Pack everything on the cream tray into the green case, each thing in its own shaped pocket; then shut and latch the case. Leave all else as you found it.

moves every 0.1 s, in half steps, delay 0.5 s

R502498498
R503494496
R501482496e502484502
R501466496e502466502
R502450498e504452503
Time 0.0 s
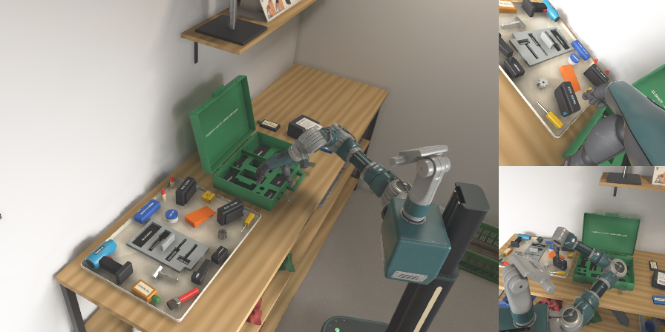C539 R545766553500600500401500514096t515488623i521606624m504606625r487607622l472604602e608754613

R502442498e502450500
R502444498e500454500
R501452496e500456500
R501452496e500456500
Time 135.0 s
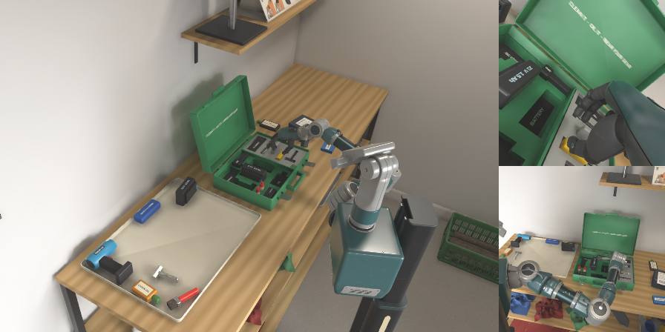C539 R555792638480597516411475537029t516525624i524569625m507569625r490541566l479539559e650767572

B512526501
B506512500
hold
hold
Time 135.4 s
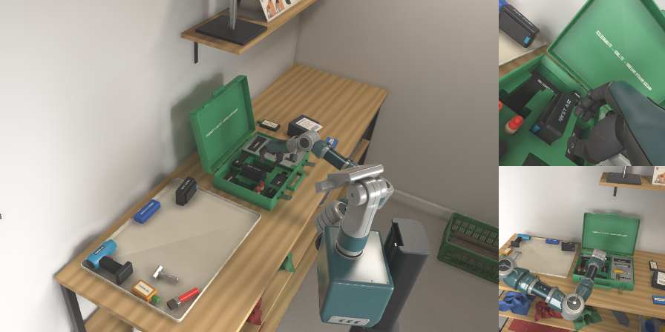C539 R542792614480597516411475537029t516525624i524569625m507569625r490541566l479539559e637767550

hold
hold
hold
hold
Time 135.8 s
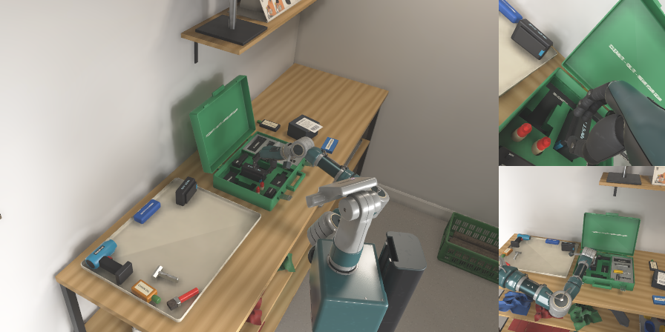C539 R537792605480597516410475537029t516525624i524569625m507569625r490541566l479539559e630767538

hold
hold
R485498483500506500500t499495501i500505501m500506500
R468498465498514498500t499489501i500511501m500511500
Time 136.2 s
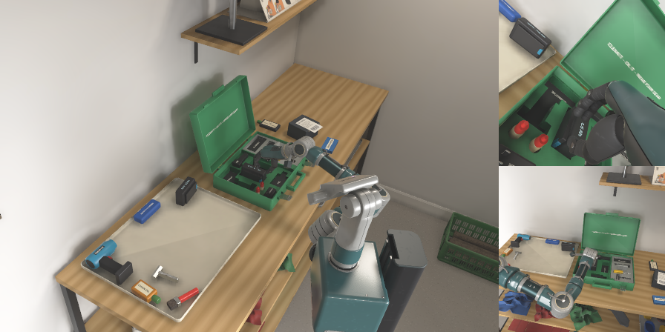C539 R538792606480597516411475537029t516525624i524569625m507569625r490541566l479539559e631767538

R443498437496524497500t500485500i500515500m500515500e492488511
R422498415497534495500t500487500i500513500m500512500e477490522
R406498399497540495500e456490536
R404500392495542497500i500503500e431488549
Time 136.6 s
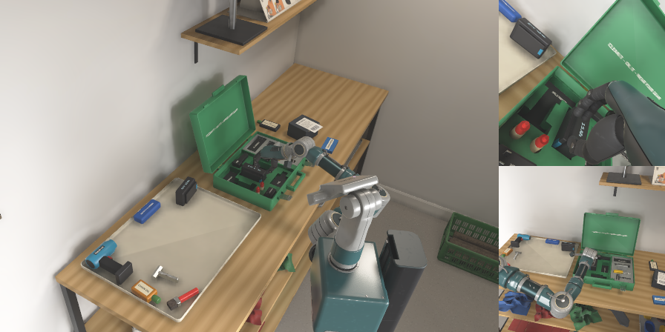C539 R537793606480597516411475537029t516524624i524569625m507569625r490541566l479539559e631767538

R404498391495544497500e408476561
R408500389495544497500e382454568
R411500386494544499500e360436565
R413504384492544498500e337418557
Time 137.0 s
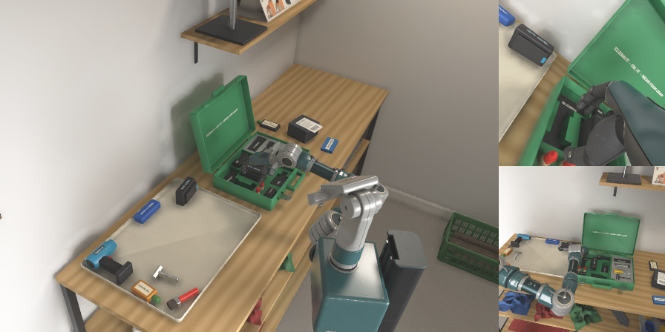C539 R525793592486597518419478554061t515509625i524585626m507585626r490541566l479539559e629765540

R415504385492544498500e317404536
R418506381492544498500e302402509
R418504381494544499500e300408481
R420506382494544499500e305426454
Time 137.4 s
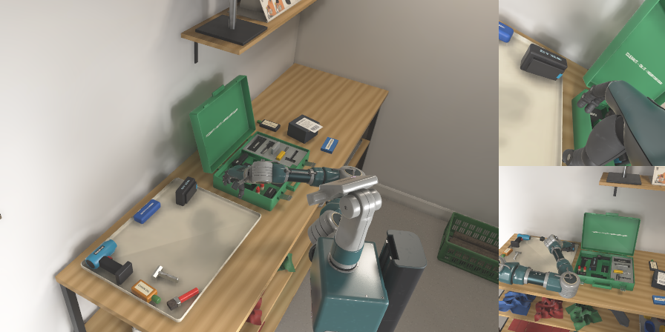C539 R506793570493598517439482577065t515507625i524587626m507586625r490541566l479539559e611759552

R422510380492542500500e322448433
R422508380492542500500e341468420
R424510380492542500500e355488409
R425512378493542503500e369498400
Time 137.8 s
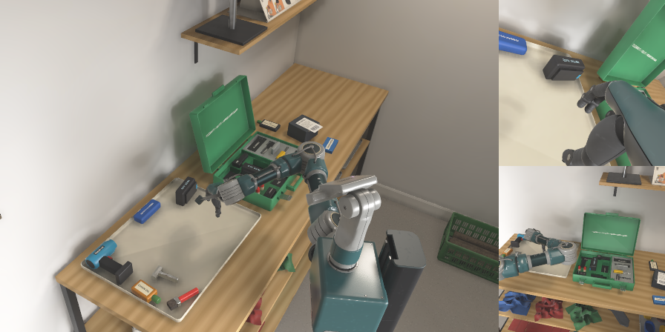C539 R490794546499599514465486593065t515507625i524587626m507586625r490541566l479539559e575741560

R427514379493542503500e384494388
R427514379493542503500e397488377
R426514381493540505500e408500371
R428516381495540505500e423506366
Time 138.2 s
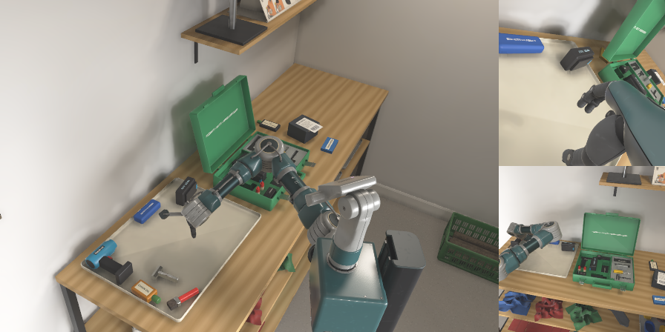C539 R473796522503600510495491599065t515507625i524587626m507586625r490541566l479539559e537729547

R433516386495540505500e436518364
R438514393495536505500e447534369
R453510421495528503500
R472506449497518504500
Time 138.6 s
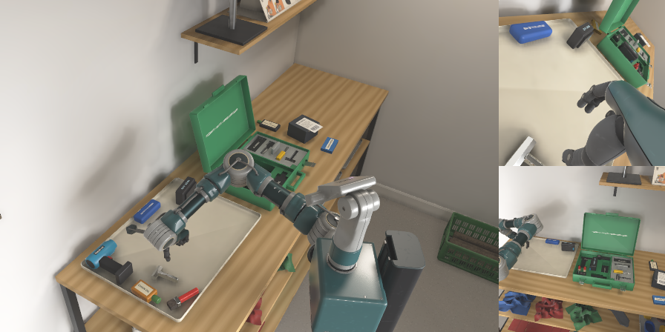C539 R458800497503600504526495597065t515507625i524587626m507586625r490541566l479539559e512727524

R488502477
R497500493500502502500
hold
hold
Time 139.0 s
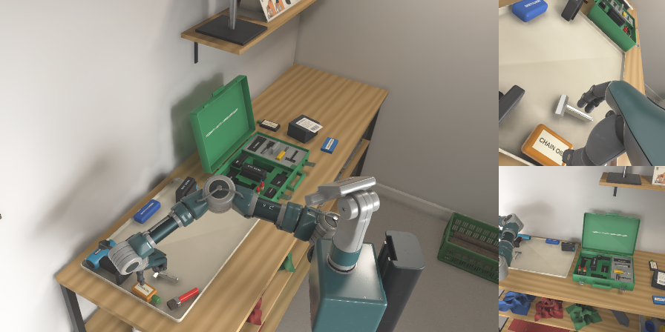C539 R444803474501600501551499586065t515507625i524587626m507586625r490541566l479539559e498731496

hold
hold
R504498499
R506498499
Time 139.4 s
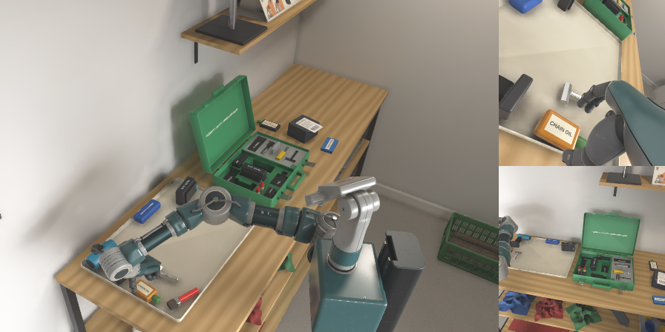C539 R441804470500600500556500583065t515507625i524587626m507586625r490541566l479539559e496735488

hold
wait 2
R502506498
R502516500
R502532500
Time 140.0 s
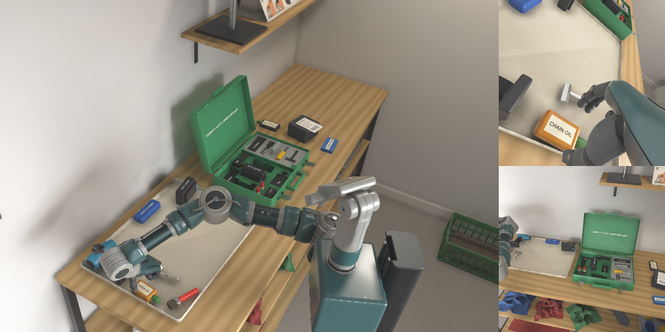C539 R441804470500600500555500583065t515507625i524587626m507586625r490541566l479539559e496734488

R502544498502500500500
R502546498
R502540498i500498500m500497500
R502528500t500503500i500496500m500495500
R502516498m500495500
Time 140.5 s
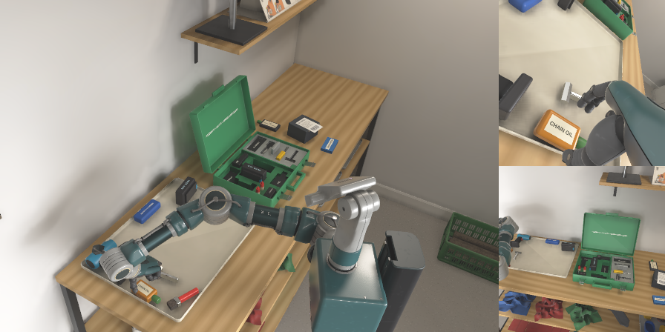C539 R441805470500600500555500583065t515507625i524587626m507586625r490541566l479539559e496735488

R502506498i500496500m500495500
Rt500503500i500495500m500495500
Rm500495500
Rt500503500i500495500m500494500
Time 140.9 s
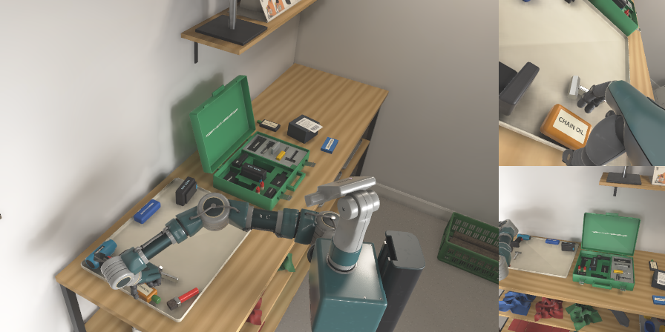C539 R441814470500600501555499583064t515507625i524586626m507586626r490541566l479539559e495741487

Rt500503500i500495500m500494500
Rt500504500i500494500m500494500
Rt500504500i500494500m500500499
Rt500505499i500494499
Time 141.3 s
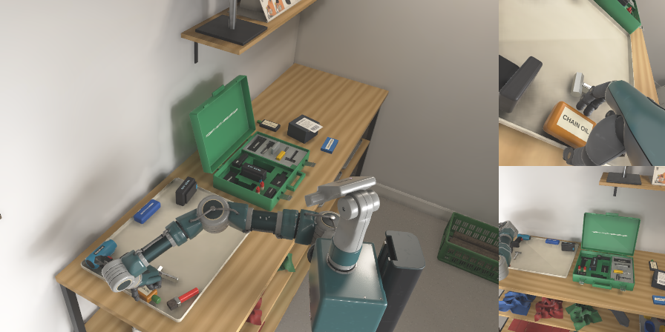C539 R441817470500600500555500583055t515510625i524581626m507579626r490541566l479539559e495742487

Rt501506499i499497499m499495498
Rt502518497i499491498m499489497r500500498l500500498
R502494498t503530494i498486497m499484496r500500497
R502486498t503532492i498484496m499484495l501500497
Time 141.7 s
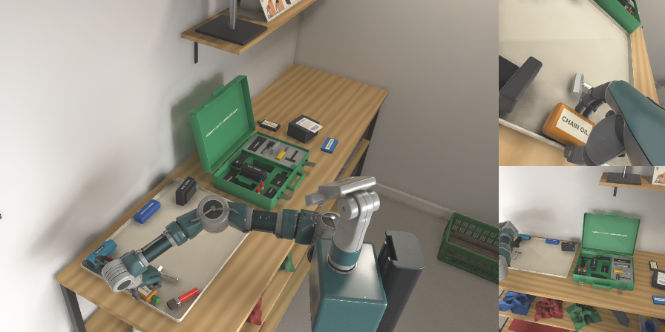C539 R441817470500600500555500583047t515513625i524575626m507574626r490541566l479539559e495742487

R505466503500498500500t503533492i498483496m499483495r500500497e499476504
R511440508500496500500r500500497l501501497
R526430532500490502500
R549440559497482504500r500500497l500500498
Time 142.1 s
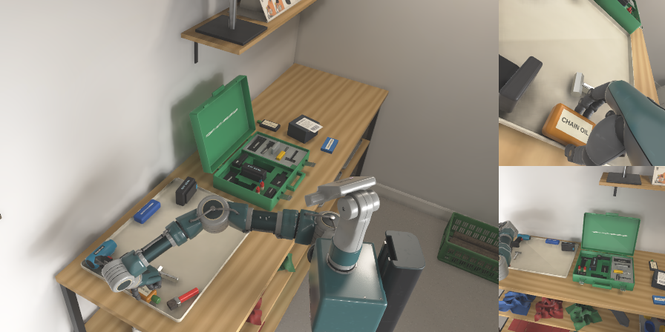C539 R441817470500600500555500583044t515514624i524573625m506573625r490541565l479539559e495742487

R570458588495474503500l500500498
R582470600495468503500e570450637
R587478606495464503500t502533491r500501498l500501498e585458634
R589480606495464503500e598470628
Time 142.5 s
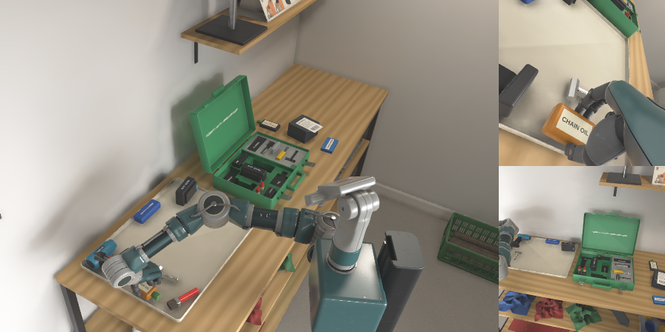C539 R442810471500600501554499584042t515515625i523572625m506572625r490540561l479539556e496737489

R589482606494466501500e612486623
R588484608494466501500m500483494r500501499l500501499e629500618
R588484608494466501500e643514609
R588484608495464503500
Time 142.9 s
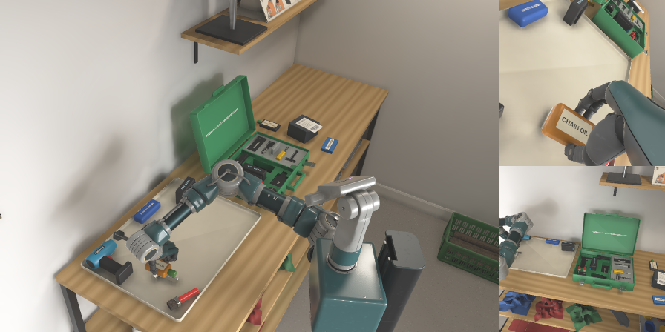C539 R454801488497600498539503592042t515515625i523571625m506572625r490540559l479540553e506726514

R587486606495464503500t501533492r499501499e670566586
R588486608494466501500
R588486610494466499500
R588484610494466499500
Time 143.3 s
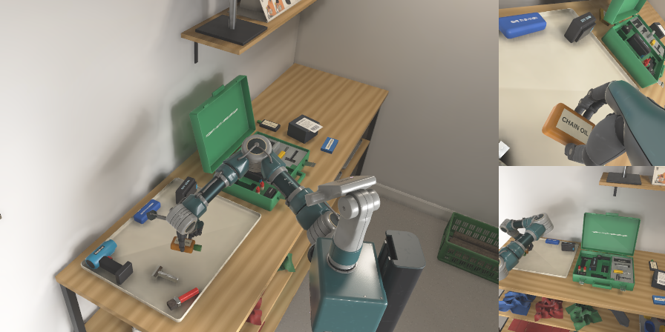C539 R472798510497600492514508599042t515515624i523572626m506572625r490541557l479541551e529722540

R586484609496466499500
R586480607496466499500
R586480607494464499500e614592464
R588480608494464499500e590576461
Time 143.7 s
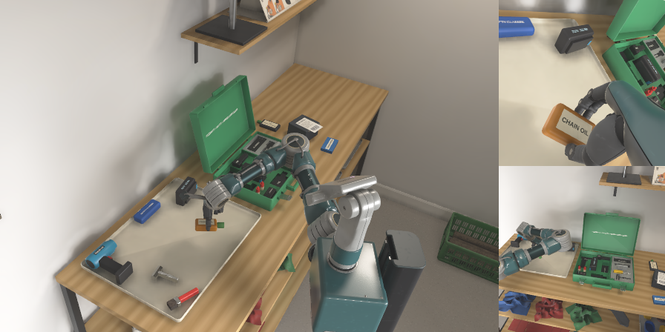C539 R490795533498599486489513598042t514515624i524571625m506572625r490543556l478541551e564733558

R586486607494464499500e568554465
R586492607496464497500e546534473
R586498607495464497500e533522480
R584502609495464497500e518510489
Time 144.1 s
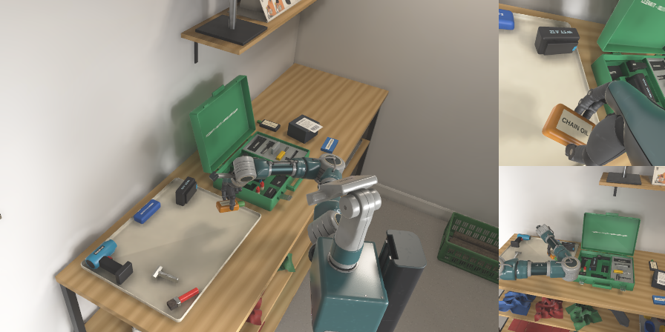C539 R507791555502598482465518592042t514515624i524571625m506572625r490543556l478541551e596754558

R584506609496464497500e507498497
R584506607497464495500e495488505
R582508600497466495500e483482513
R573512593497468495500
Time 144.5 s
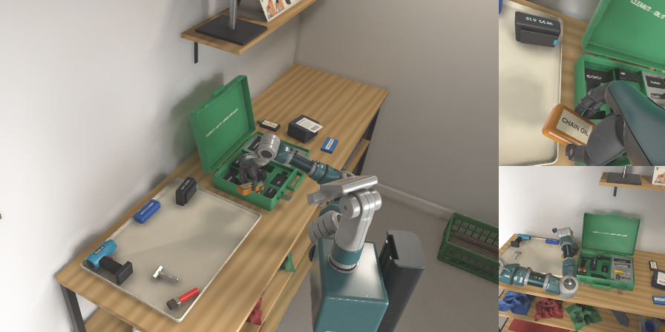C539 R525788578508597478444523580042t514515624i524571625m506572625r490543556l478541551e611766550

R557514573499474496500
R534514544500484498500
R517510518500492498500t504533492
hold
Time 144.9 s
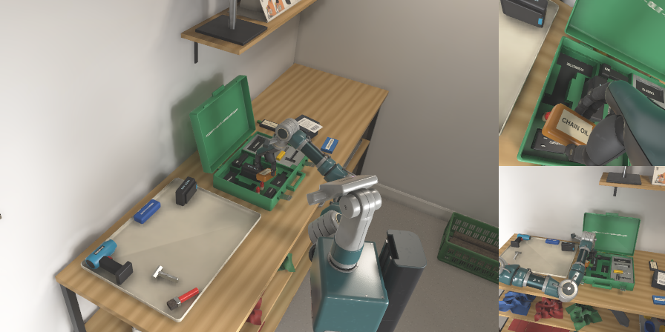C539 R543789601515596477426527562042t514515624i524571625m506572625r490543556l478541551e613767549

hold
hold
hold
hold
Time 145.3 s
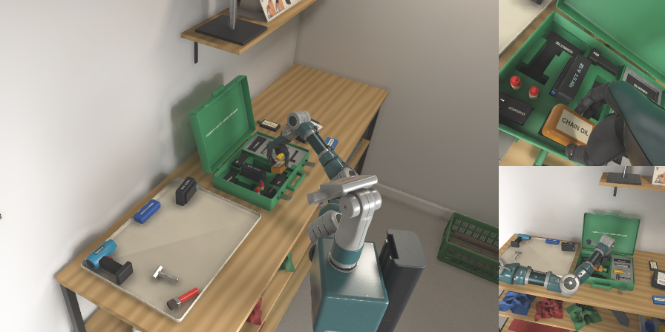C539 R555792617521595477417530547042t514515624i524571625m506572625r490543556l478541551e609762552

R496500497
hold
hold
hold
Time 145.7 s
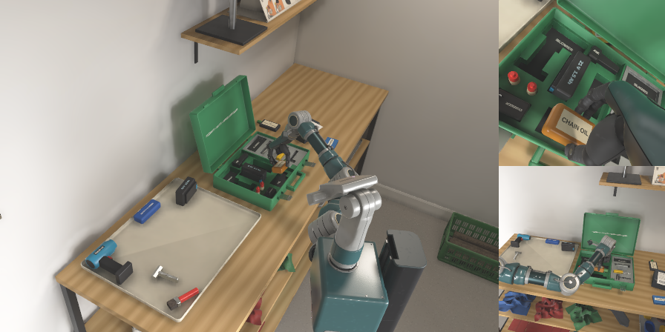C539 R556793618522595478417530546042t515515624i524571625m506572625r490543556l478541551e609762552

R499500496502500500500
R499506496504498499500
R499522496
R498536498504498499500
R500546498
R500548498t502533492
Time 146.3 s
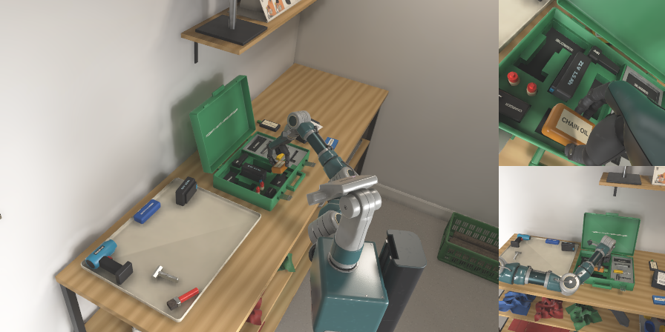C539 R556793618522595478417530546042t515515624i524571625m506572625r490543556l478541551e608762553

R501540496
R498528498
R498516498
R500508498t501525495i499488497m500487496
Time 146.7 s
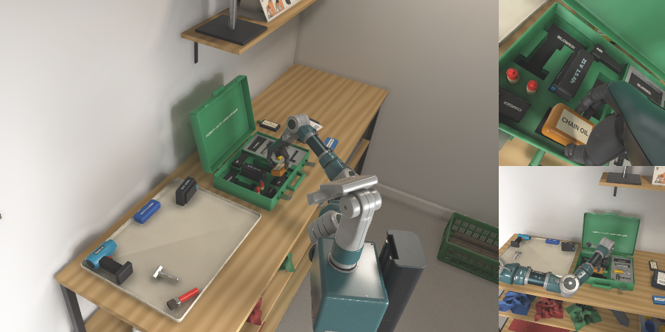C539 R555798617523595480416530546042t515515624i524571625m506572625r490543556l478541551e610763552

Rt500509499i500496499m500495499
Rt500499500i500501500m500501500
Rt500499500i500501500m500501500
Rt500499500i500502500m500502500
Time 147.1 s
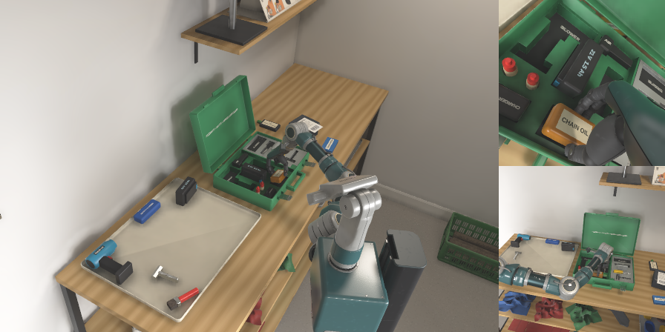C539 R556806618523595481416530546042t515515624i524571625m506572625r490543556l478541551e611765550

Rt500499500i500502500m500502500
Rt500496500i500507500m500506500r500499501l500499501
Ri500509500m500508500r500497503l501497503
Rt500499500r500498506l501498505
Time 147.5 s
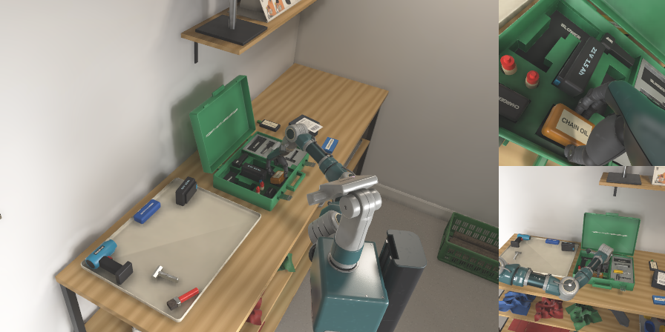C539 R556807618523595481416530546044t515513625i524572626m506573626r490543556l478541551e611766550

Rt500501500
Rt500502500
Rm500502500r500500502l500500502
Rr500500502
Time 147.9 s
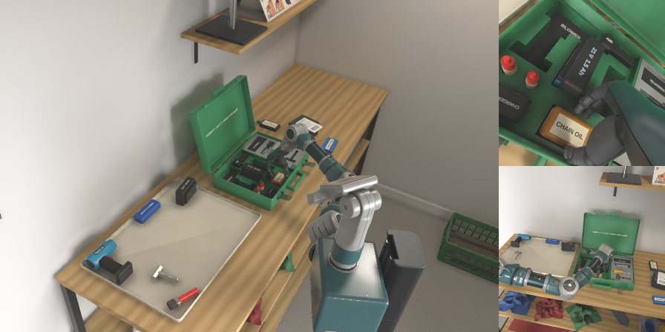C539 R556807618523595481416530546050t515511625i524576626m506576626r490542556l478541551e611766550

Rr500500502l500500502
Rr500500502
Rm500502500r500500502l501500502
R498496498m500502499
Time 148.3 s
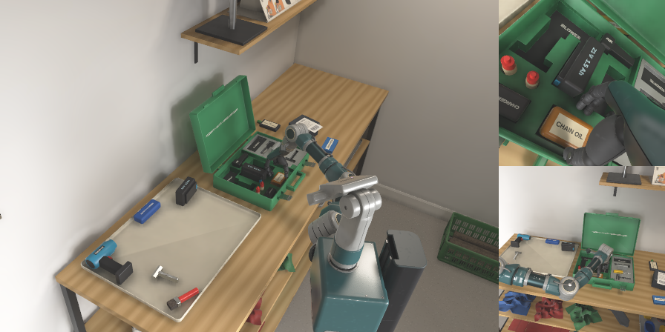C539 R556807618523595481416530546057t515510625i524583626m506582626r490540563l479539557e611766550

R498490498e489502504
R498474498m499500500
R498458498m500499501
R506446493
R515444489
R521458486
R519476488
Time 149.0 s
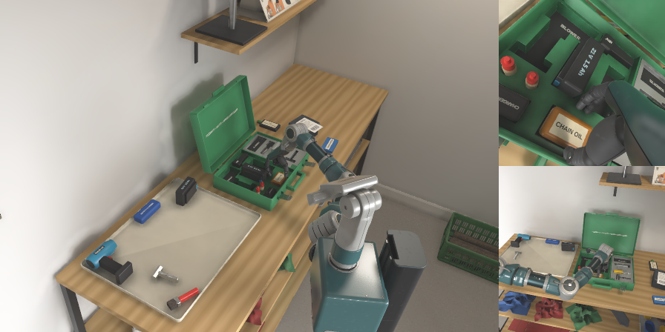C539 R555807618523595481416530546058t515511625i524583626m506584625r490540566l479539559e611766550

R512490492
hold
hold
hold
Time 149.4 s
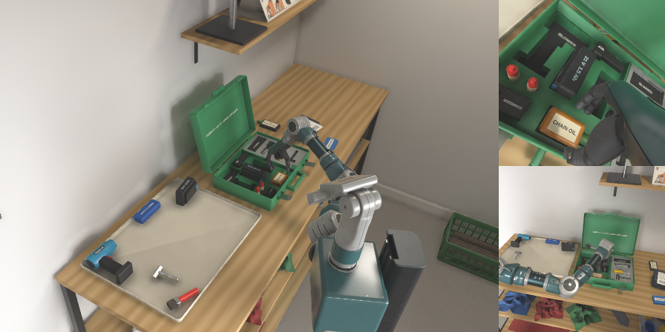C539 R557797617523595481416529546057t515511625i524583626m506583626r490540566l479539559e611764551

B500500503
B501501512
B503502526
B504504540
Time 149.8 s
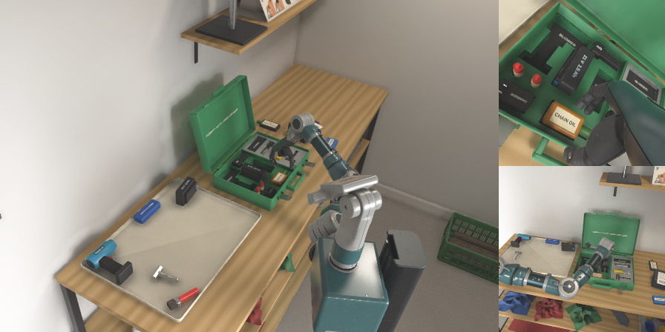C539 R559794616523595481416530546057t515511625i524583626m506583626r490540566l479539559e613764550

B505506552
B506507562
B507508570
B507508575
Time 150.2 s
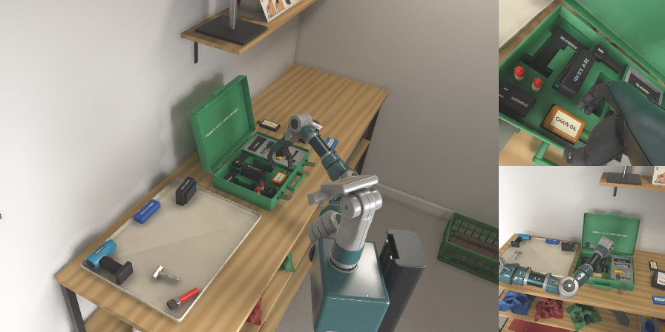C539 R556794615523595481415530544057t515511625i524583626m506583626r490540566l479539559e611764550

R500500498 B508508578
B508508579
B508509578
B507508573
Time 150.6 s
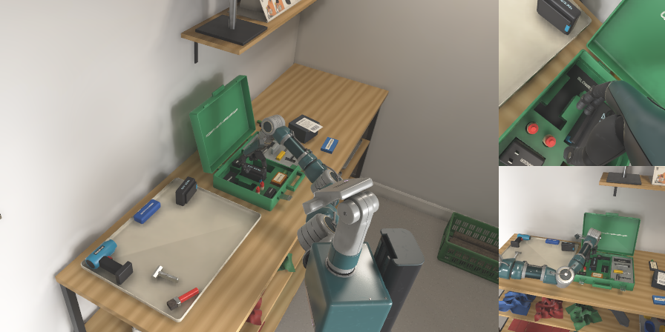C539 R526794605526595485410529531057t515511625i524583626m506583626r490540566l479539559e593764550

B506507566
B505506556
B504505545
B503504533
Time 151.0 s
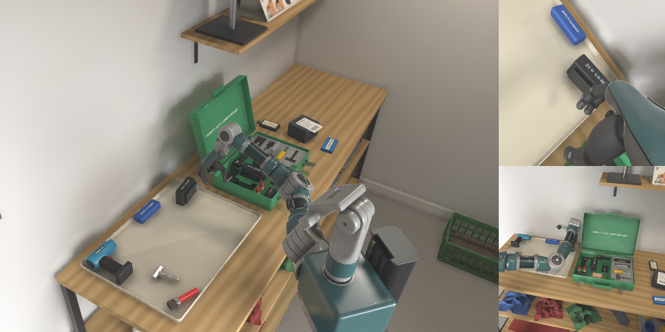C539 R485794582529595491405530510057t515511625i524583626m506583626r490540566l479539559e564764544

B502502520
hold
hold
hold
